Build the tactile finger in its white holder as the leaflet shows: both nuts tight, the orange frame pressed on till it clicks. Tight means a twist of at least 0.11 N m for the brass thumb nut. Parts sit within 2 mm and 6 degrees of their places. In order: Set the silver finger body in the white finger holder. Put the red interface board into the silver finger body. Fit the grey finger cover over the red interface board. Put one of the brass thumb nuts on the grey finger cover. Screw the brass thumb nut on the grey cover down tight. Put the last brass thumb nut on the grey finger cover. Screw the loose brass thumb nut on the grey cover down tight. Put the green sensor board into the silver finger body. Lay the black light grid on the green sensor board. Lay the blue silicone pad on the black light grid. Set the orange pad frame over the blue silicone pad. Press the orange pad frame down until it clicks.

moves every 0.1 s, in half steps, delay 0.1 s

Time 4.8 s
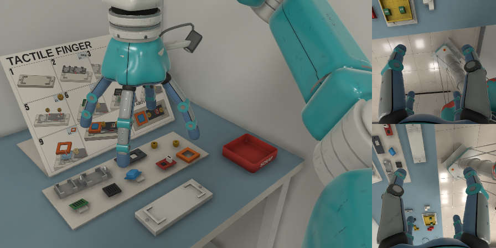C531 R483564346500600500487500401126t500427623i581500619m500572623r419500619e536524392 L448574277500600499514501599126t500573623i573500623m500427623r427500623e457533207

Ri511500493r489500493
Ri507500494r493500494
hold
Ri506500495r494500495
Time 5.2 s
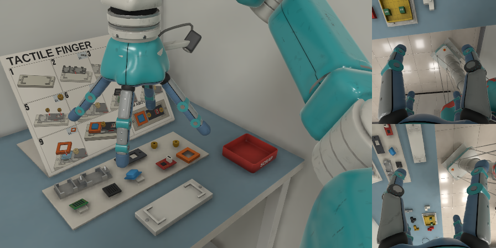C531 R483564346501600500487500401126t500427623i591500613m500572623r409500613e536524392 L447574277500600499514501599126t500573623i573500623m500427623r427500623e456533207

R502498500500498500500t500503500i505500495m500497500r495500495
R496506508500482500500t500512500m500489500r495500496
R489516519500462500500t500512500m500488500
R479528529500436500500t500511500m500489500
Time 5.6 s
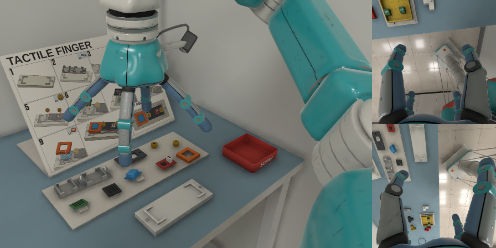C531 R482566348501600500501500400113t500437624i595500609m500563624r404500609e536525392 L447574277500600499514500599126t500573623i573500623m500427623r427500623e456533207

R470538540500416500500t500507499m500490499
R466544546500402500500t500506500m500489500
R466544548500396502500t500505500m500489500
R466546548502394502500t500505500m500488500
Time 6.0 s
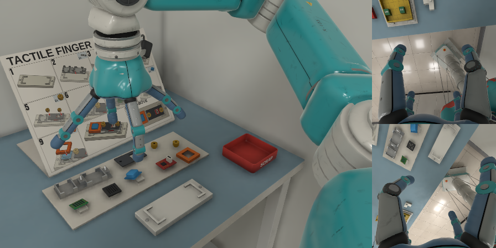C531 R475574356501600499557499418095t500444623i596500608m500553623r404500608e536528393 L447574277500600499514500599126t500573623i573500623m500427623r427500623e456533207

R466546548502394500500t500506500m500489500e490512502
R464548548500394500500t500508500m500489500
R464546546500394502500t500508500m500488500
R466546548500394502500t500508500m500488500
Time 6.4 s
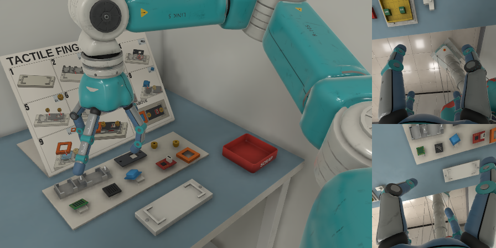C531 R467585367501600500598499482075t500452623i596500608m500541623r404500608e533532394 L447574277500600499514500599126t500573623i573500623m500427623r427500623e456533207

R466546548500394500500t500507500m500495500
R466546548502394500500t500511500m500495500
R464546548500394502500t500512500e478518499
R464546548500394502500t500507499i500500501m500487497r501500501e474518497
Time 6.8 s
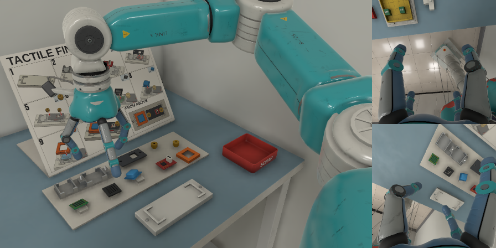C531 R459596377500600500582499557056t500462623i596500608m500532623r404500608e529537395 L447574277500600499514500599126t500573623i573500623m500427623r427500623e456533207

R466546548500394500500t500502500m500499500r501500500
R466546548500394500500t500502500
R466546548500394500500
R466546546500394502500r498500498
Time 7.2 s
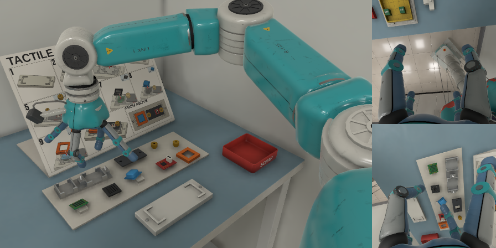C531 R451606388500600500517500599047t500468623i596500608m500529623r406500611e523542394 L447574277500600499514500599126t500573623i573500623m500427623r427500623e456533207

R466548546500396502500m500501500r498500498
R470556541500408500500r498500498
R476564533500424500500
R487558519502454502500r496500496
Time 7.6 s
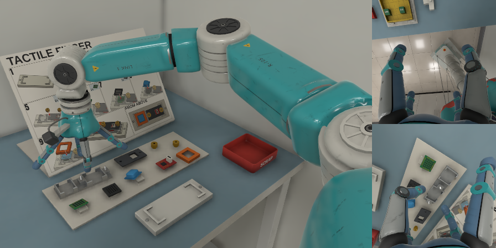C531 R443620398501600499443501582047t500469623i596500609m500530623r408500613e513552391 L447574277500600499514500599126t500573623i573500623m500427623r427500623e456533207

R498544506502482502500
R504524500
hold
R502498500
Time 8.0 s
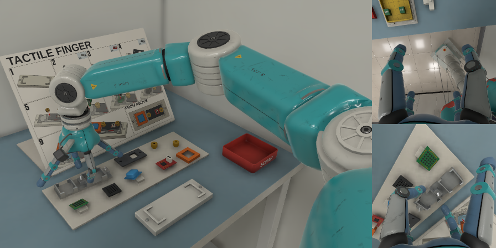C531 R443627399500600500437500577047t500469623i596500609m500530623r408500612e512556391 L447574277500600499514501599126t500573623i573500623m500427623r427500623e456533207

hold
hold
hold
hold
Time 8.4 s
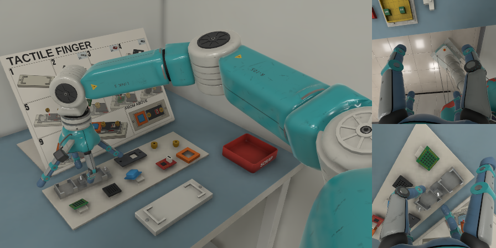C531 R443627399500600500437500578047t500469623i596500609m500530623r408500612e512556391 L447574277500600499514501599126t500573623i573500623m500427623r427500623e456533207

R504494500
hold
hold
hold
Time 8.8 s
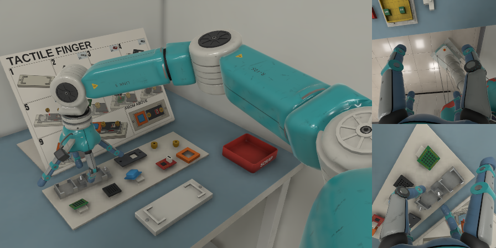C531 R443626399500600500437500578047t500469623i596500609m500530623r408500612e513555391 L447574277500600499514501599126t500573623i573500623m500427623r427500623e456533207

R498508504
R498520508500502500500
R500524506
R500522502e496508496
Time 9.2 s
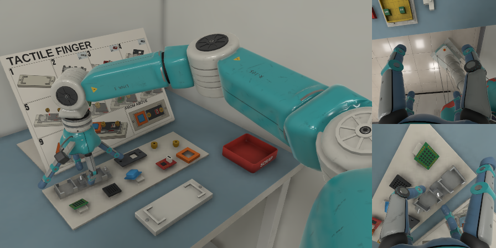C531 R443629400500600500438500578047t500469623i596500609m500530623r408500612e512557391 L447574277500600499514501599126t500573623i573500623m500427623r427500623e456533207

R502512498e494502498
Re498500500
hold
Rt500504500m500495500
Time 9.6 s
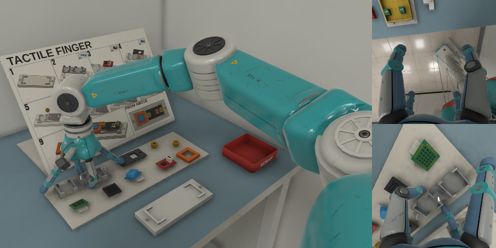C531 R443632400500600500438500578047t500469623i596500609m500530623r408500612e511558390 L447574277500600499514501599126t500573623i573500623m500427623r427500623e456534207

Rt500505500
Rt500505500m500495500
Rt500505500m500495500
Rt500505500m500494500
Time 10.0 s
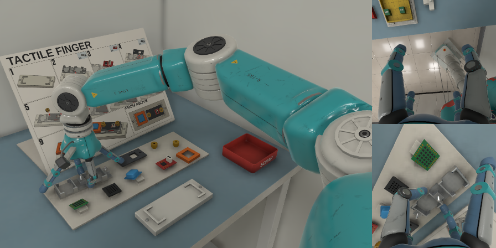C531 R443632400500600500438500578038t500475623i596500609m500526623r408500612e511558390 L447574277500600499514501599126t500573623i573500623m500427623r427500623e456534207

R502498500t500501500m500499500
Rt500506497m500490496r497500497
Rt500512494i497500503m500481491r499500500
Rt500516492i494500505m500476488r502500502
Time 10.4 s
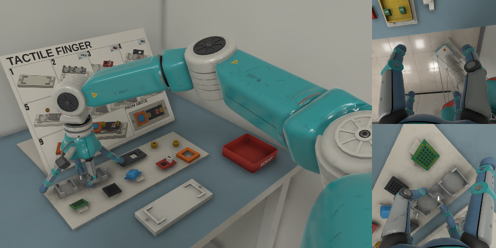C531 R443632400500600500438500578035t500476623i596500609m500524623r408500612e511558390 L447574277500600499514501599126t500573623i573500623m500427623r427500623e456534207

Ri494500505r504500503
Rt500516493i494500504r505500504
Ri495500504r505500504
Ri494500504r505500503
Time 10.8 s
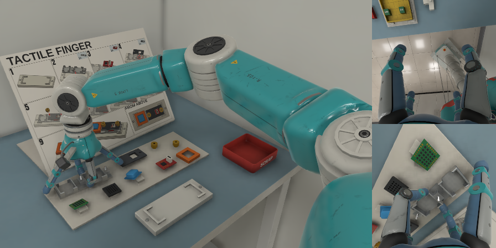C531 R443632400500600500438500578034t500477622i589500614m500524623r411500615e511558390 L447574277500600499514501599126t500573623i573500623m500427623r427500623e456534207

Rt500515493i494500504r503500502
hold
R500496500i496500502r503500502
Ri496500502
